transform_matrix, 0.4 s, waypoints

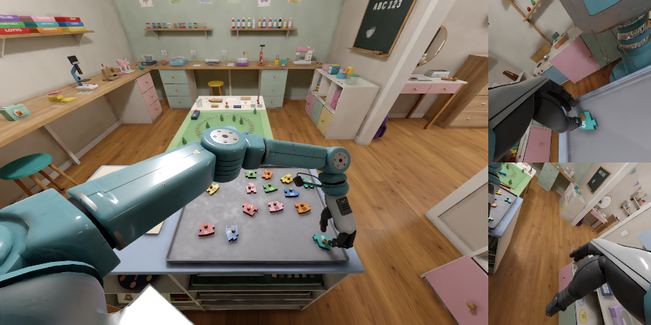R 311 -482 351, 0 0 -100, 100 0 0, 96, tips 15 -12 123, 21 106 124, 4 106 125. L 487 -63 66, 0 0 -100, 65 76 0, 23, tips 15 -27 125, 23 -65 125, 7 -66 125. Base. Head 29 41. Camera 176 40 529, 66 37 -65, 49 -87 0
right matrix: -0.001 1.000 0.001 0.311 1.000 0.001 0.003 -0.482 0.003 0.001 -1.000 0.351; gripper: 0.096; thumb: 0.015 -0.012 0.123; index: 0.021 0.106 0.124; middle: 0.004 0.106 0.125
left matrix: -0.760 0.650 -0.002 0.487 0.650 0.760 0.003 -0.063 0.003 0.001 -1.000 0.066; gripper: 0.023; thumb: 0.015 -0.027 0.125; index: 0.023 -0.065 0.125; middle: 0.007 -0.066 0.125
base: 0.000 0.000 0.000
head: 0.514 0.710

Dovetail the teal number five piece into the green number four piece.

right matrix: -0.001 1.000 0.001 0.311 1.000 0.001 0.001 -0.481 0.001 0.001 -1.000 0.352
left matrix: -0.760 0.650 -0.002 0.487 0.650 0.760 0.000 -0.062 0.002 -0.001 -1.000 0.066; gripper: 0.024
base: -0.001 0.002 0.000
